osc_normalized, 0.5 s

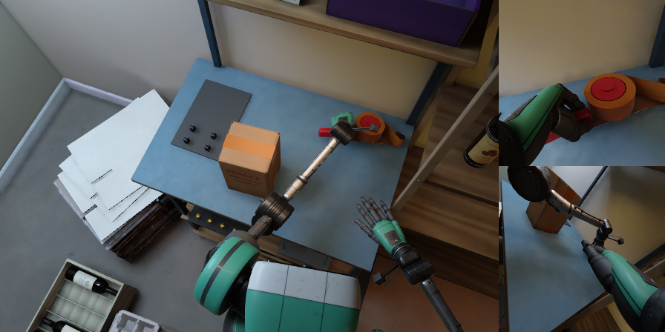R 413 -46 128, 19 31 -93, 50 79 36, 28, tips 56 104 74, 26 141 101, 4 153 102, -17 142 102, -40 123 85. L 731 192 48, 12 -19 -98, -84 -54 0, 16, tips 16 -25 124, 20 -56 125, 3 -55 124, -14 -54 122, -29 -55 110. Base. Camera -17 0 1448, 29 28 -92, 56 -83 -8

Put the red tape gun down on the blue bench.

[0.000, 0.000, 0.000, 0.000, 0.000, 0.000, 0.41, 0.000, 0.000, 0.000, 0.000, 0.000, 0.000, 0.000, 0.000, 0.000, 0.000, 0.000, 0.000, 0.000, 0.000, 0.000, -0.012, 0.028, -0.090, 0.004, 0.007, 0.000, 0.99, -0.008, -0.003, 0.000, -0.002, -0.023, 0.007, 0.001, -0.007, 0.001, 0.001, 0.009, -0.004, 0.000, 0.000, 0.000, 0.000, 0.000, 0.000]
